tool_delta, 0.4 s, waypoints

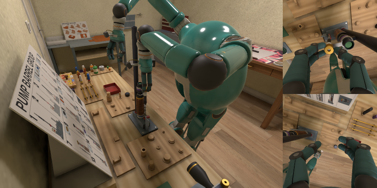R -149 283 815, -17 96 -20, -75 0 66, 45, tips 0 -32 145, 12 30 147, -12 30 147. L 12 355 613, -1 100 1, -17 -1 99, 20, tips 0 18 145, 12 -19 146, -12 -18 146. Base. Camera 617, -1 54 84, 100 1 0

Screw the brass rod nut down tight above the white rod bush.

R500500500500500500501t500500500i500501500m500501500 L501500500500500456499t500497498i500503499m500501500 B500500500
